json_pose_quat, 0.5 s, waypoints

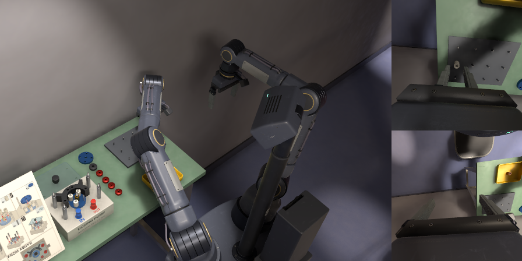R 396 -244 256, 0 0 -100, 0 100 0, 110. L 582 -56 66, -1 0 -100, -4 100 0, 32. Base. Camera -464 889 1479, 46 -54 -71, -67 -73 12
{"right": {"position": [0.396, -0.244, 0.256], "rotation": [0.001, -0.001, -1.000, 0.000], "gripper": 0.110}, "left": {"position": [0.582, -0.056, 0.066], "rotation": [0.003, 0.018, -1.000, -0.001], "gripper": 0.032}, "base": [0.000, 0.000, 0.000]}

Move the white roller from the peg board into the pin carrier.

{"right": {"rotation": [0.001, -0.001, -1.000, 0.001]}, "left": {"position": [0.581, -0.056, 0.031]}}
